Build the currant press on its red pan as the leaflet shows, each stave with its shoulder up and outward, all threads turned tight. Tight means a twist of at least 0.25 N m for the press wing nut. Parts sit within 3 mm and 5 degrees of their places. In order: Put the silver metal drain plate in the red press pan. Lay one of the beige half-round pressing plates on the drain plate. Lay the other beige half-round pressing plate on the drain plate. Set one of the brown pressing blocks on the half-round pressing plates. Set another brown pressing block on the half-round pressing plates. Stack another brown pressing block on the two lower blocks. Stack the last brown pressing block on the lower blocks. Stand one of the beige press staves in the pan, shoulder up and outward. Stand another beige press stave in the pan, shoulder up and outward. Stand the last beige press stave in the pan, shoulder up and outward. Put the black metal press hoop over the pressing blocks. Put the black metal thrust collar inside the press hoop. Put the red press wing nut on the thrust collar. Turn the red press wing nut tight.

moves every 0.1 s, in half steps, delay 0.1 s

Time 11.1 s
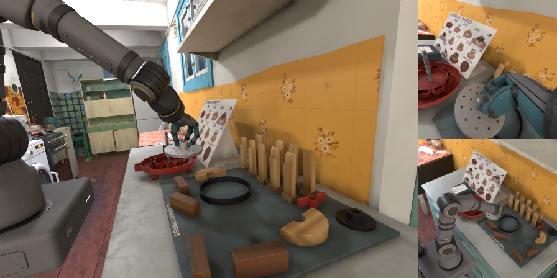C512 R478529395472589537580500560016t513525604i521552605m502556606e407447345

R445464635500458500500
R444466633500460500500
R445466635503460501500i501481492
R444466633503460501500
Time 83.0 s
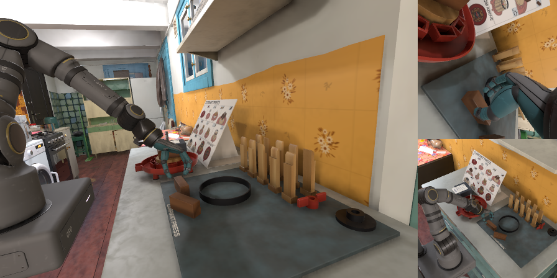C512 R472556397513594469592500538036t513515605i518564605m504564605e386459382

hold
R501504497
hold
hold
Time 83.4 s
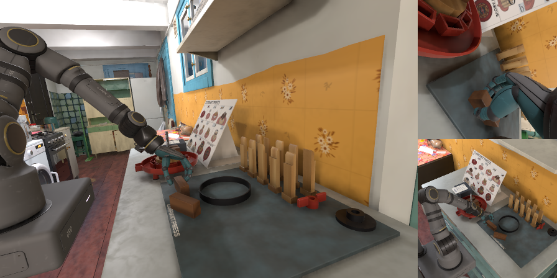C512 R472560397513594469592500538036t513515605i518564605m504564605e387462385

Rt500503500i500497500m499498500
Rt500505500i500495500m499496500
Rt500505500i500495500m500496500
Rt500505500i500495500m500496500
Rt500504500i500495500m500496500
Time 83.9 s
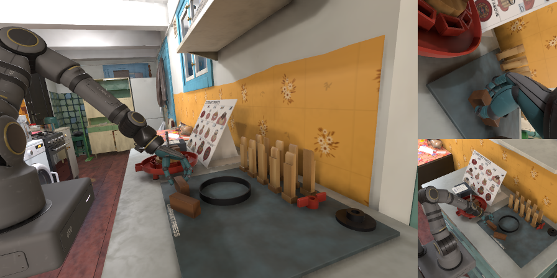C512 R472560397513594469592500538028t513519605i518559605m503560605e387462385

Rt500504500i500495500m500496500
Rt500499500i499499500m500496500
Rt500502499i499497499m501500500
Rt501510497i499493498m500499499
Rt501517495i500490497m500497498
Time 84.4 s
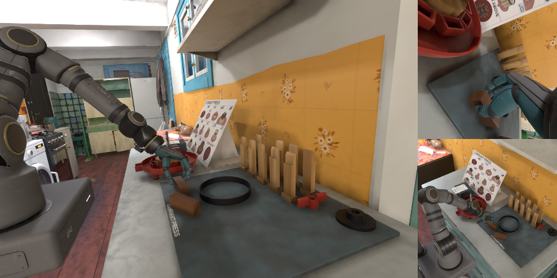C512 R472560397513594469592500538023t513520605i517556605m504557605e387462385

Rt502519494i500488496m500495498
Rt502518495
hold
R502496499
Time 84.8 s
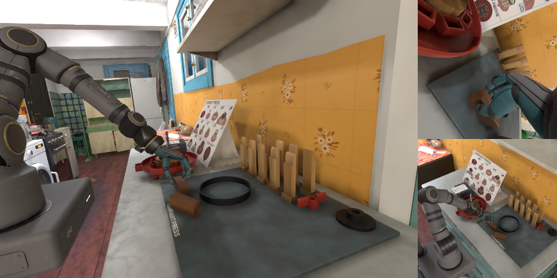C512 R472560397513594469592500538021t513522604i518555605m504557605e387462385

R500482500e501486485
R496466506e495476470
R476452528
R454446550500502500500
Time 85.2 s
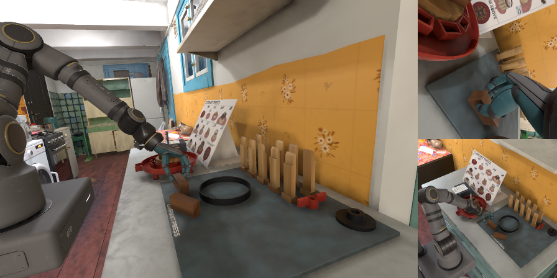C512 R472557397513594469592500538021t513522604i518555605m504557605e387460383

R435444572500504500500
R424444585
R420444591500504500500
R417444594500504500500
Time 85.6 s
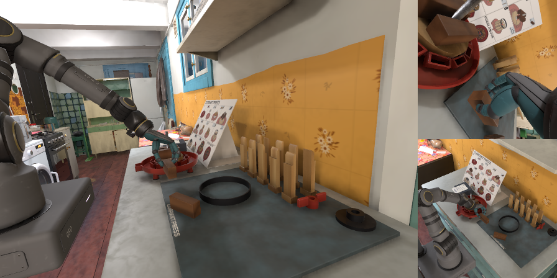C512 R461548409513594469593500537021t513523604i518555605m504557605e380457377

R416444592e484494480
R418444591500504500500e491496488
R421444592500504500500e499498498
R426446595
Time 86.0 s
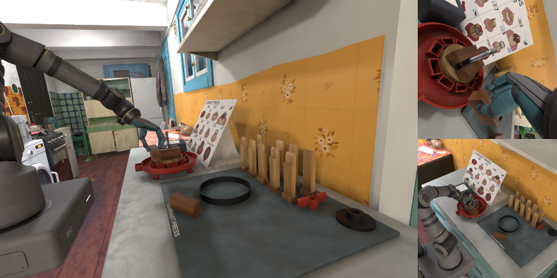C512 R447538425512594469594499535021t513522604i518555605m504557605e376456373

R439452603501504502500
R466462606501504502500
R512486591
R552510568
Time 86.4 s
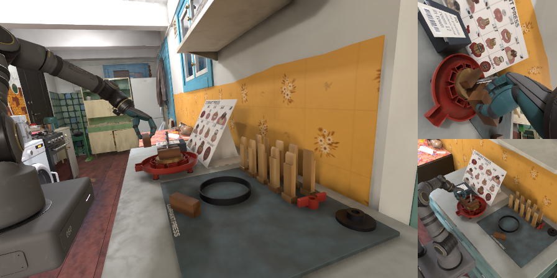C512 R437530443511594468595500532021t513522604i518555605m504557605e375459378

R568526541
R558528524
R536520511
hold
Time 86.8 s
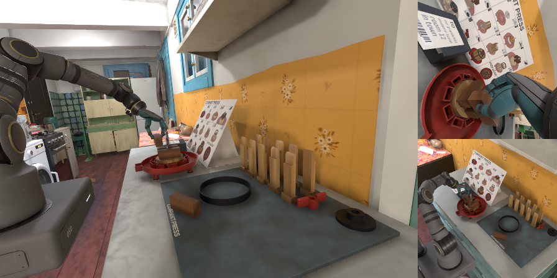C512 R446534450511594468595500532021t513522604i518555605m504557605e379466388

R506502498500500500500
hold
hold
R508508499499502496500
R513516502495506493500
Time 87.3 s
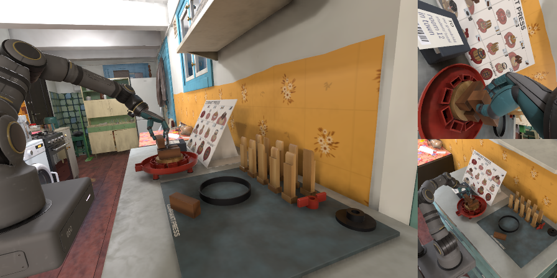C512 R447535451511594468595500532021t513522604i518555605m504557605e380467390

R516522503495506491500
R514520503
R508512499499502496500
hold
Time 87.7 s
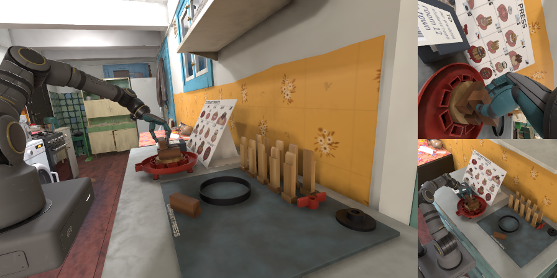C512 R449538451513593465596497529021t513522604i518555605m504557605e380471393

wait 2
Rt502513497i499491498m500496499
Rt501504499i500497499m500499499
Rt500499500i500501500m500501500
Rt500499500i500501500m500501500
Rt500498500i500502500m500502500
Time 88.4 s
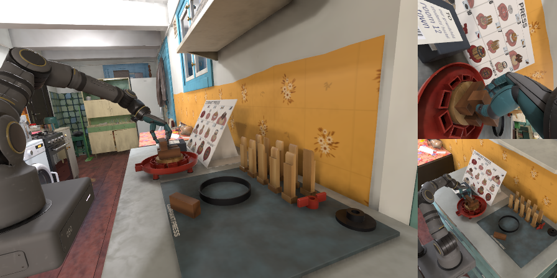C512 R450539451514593465596497529023t513521604i518557605m504558605e380471393

R502500499t500498500i500502500m500503500
Rt500495500i500506500m500505500
Rt500495500
hold
hold
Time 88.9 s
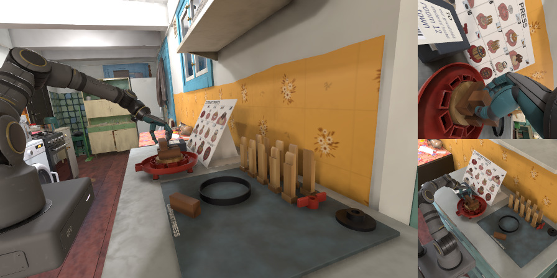C512 R450539451514593465596497529032t512517604i518562605m504563605e380471393

R502496499
R497482503
R491460510500502500500
R483432512500514500500
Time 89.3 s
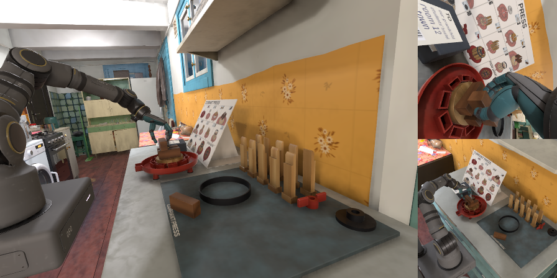C512 R449537452514593465596497529035t512515604i518564605m504563605e380471393

R478412510501530502500
R485404501501548502500
R498412488501562502500
R519446459501572502500
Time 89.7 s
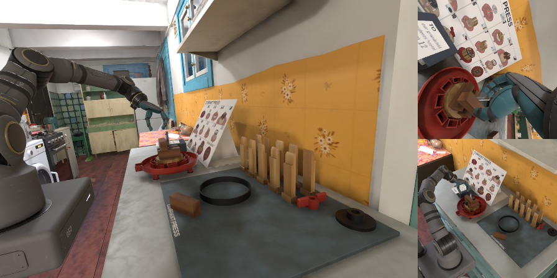C512 R446523453507593464599497511035t512515604i518564605m504563605e382471393

R536482428501576502500
R549514399501576502500
R553526387500574500500e522500501
R555532382500574500500e523500500
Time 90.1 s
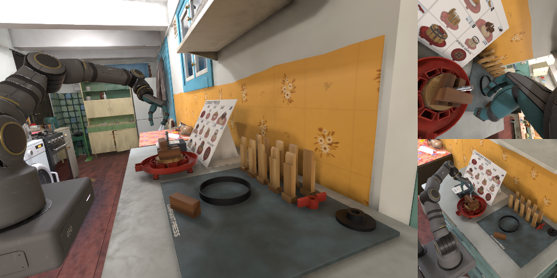C512 R451520441491593465595498468036t512515604i518564605m504563605e388474396

R555534380500574500500e528500501
R555534380501574502500e536498500
R554534378501574502500e541500502
R553534381500574500500
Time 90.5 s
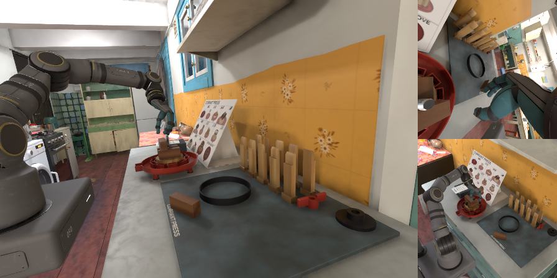C512 R459526422476593473573499431036t512515604i518564605m504563605e393473396

R552536379500574500500
R552536379500576500500
R552534379502574499500
R552534379502574499500
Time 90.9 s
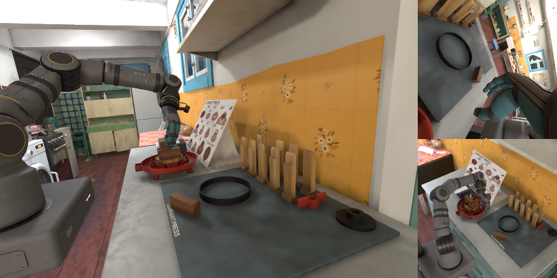C512 R469533400466593488531499405036t512515604i518564605m504563605e404475396

R550534380501574497500
R549534378499574498500
R549534378499574498500
R549534378500574500500
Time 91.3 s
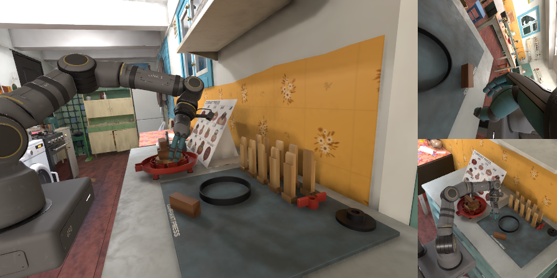C512 R476538383465594501493499400036t512515604i518564605m504563605e414477394

R548536380502574499500
R543538391502570499500
R537542408501566497500e580542456
R523546441499550498500
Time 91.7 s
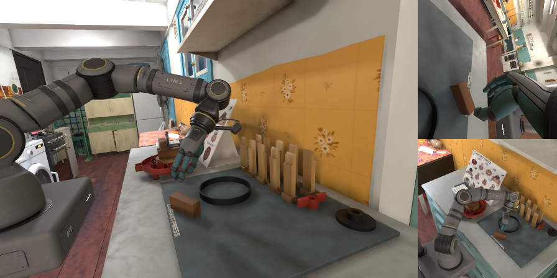C512 R484544364469594517452500412036t512515604i518564605m504563605e431482388

R511546471499534498500
R504532492
hold
hold
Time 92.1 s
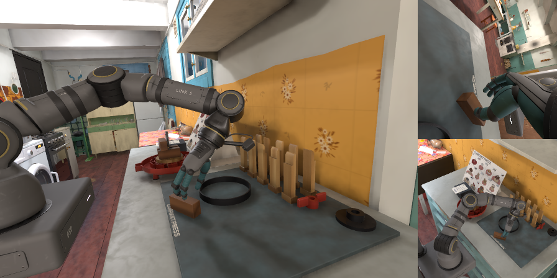C512 R486551359474594522436500423036t512515604i518564605m504563605e438488384

R499500498500500500500
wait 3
R500516500
R500534500
R500548500
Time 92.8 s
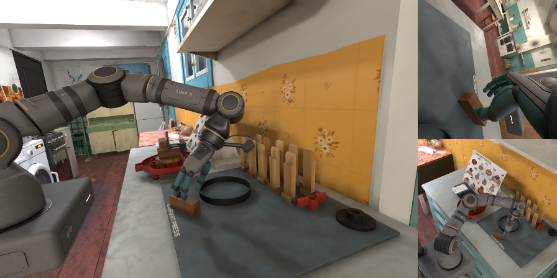C512 R486554359474594522436500423036t512515604i518564605m504563605e439489384

R500546500
R500532500
hold
hold
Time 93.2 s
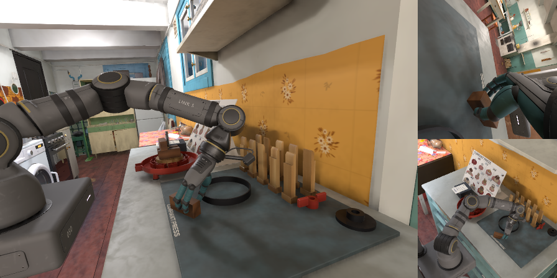C512 R486560359473594522436500423036t512515604i518564605m504563605e440491384

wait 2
Rt500505500i500495500m500496500
hold
Ri500495500m500496500
Rt500504500i500494500m500496500
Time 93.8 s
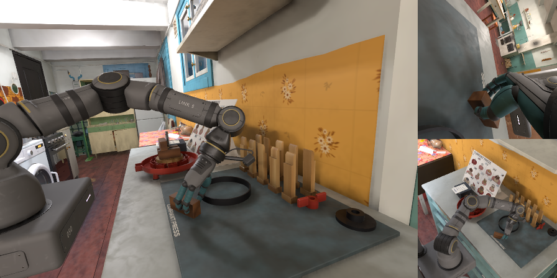C512 R486560359474594522436500423028t513519604i518559605m504560605e440492384

Rt500503500i500494500m500496500
Rt500503501i500494500m500496501
Rt500498500i500500499m500496500
Rt500499500m500495500
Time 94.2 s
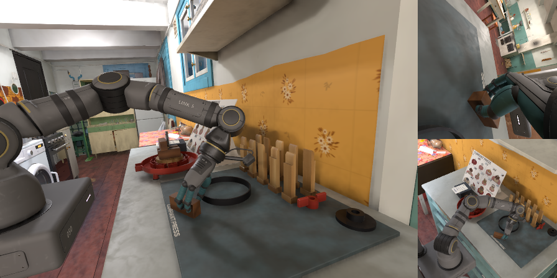C512 R486560359474594522436500423023t513520605i518556606m504557605e440491384

Rt501508498i499494498m500499499
Rt501516496i499489498m500498499
Rt502521494i499486497m500496498
hold
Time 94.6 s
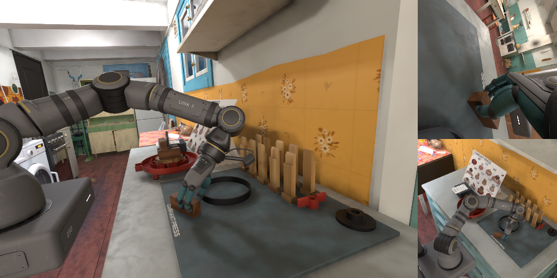C512 R486560359474594522436500423022t513520604i518554605m504555605e440491384

R502490499m500495498
R501472504500498500500t502518495
R501458521500484500500i499487495
R501456551500464500500
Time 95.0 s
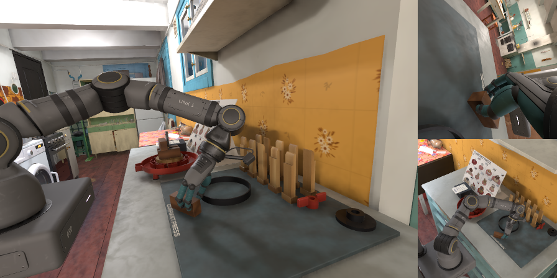C512 R486559359474594522436500423021t512521604i518554606m504555605e440491384

R501462580500446500500
R504466599500434500500
R502468606500428500500
R503468607500426500500
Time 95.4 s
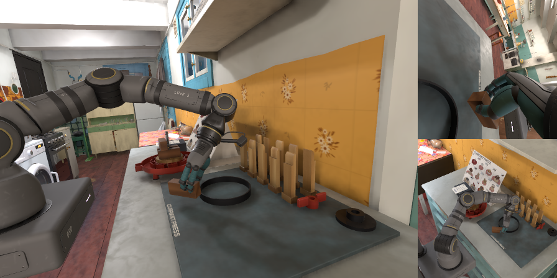C512 R486552370469594514458500409021t512521604i517554605m504555605e434488389

R503468607500428500500
R503468607501428502500
R502468606501428502500e461506527
R500468606503426501500
